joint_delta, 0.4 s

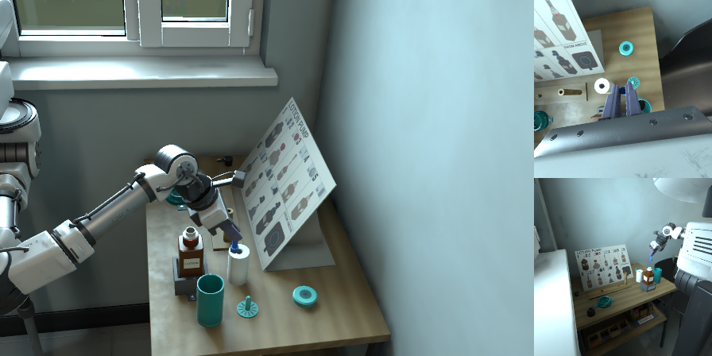R joints 85 86 -70 121 83 -79 -156, 716 -164 227, 53 10 -84, 19 -98 1, 11. Torso joints 604. Base. Camera 630 -1057 1034, 13 80 -59, 99 -10 8

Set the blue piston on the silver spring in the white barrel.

R571499571644585469531497 T498
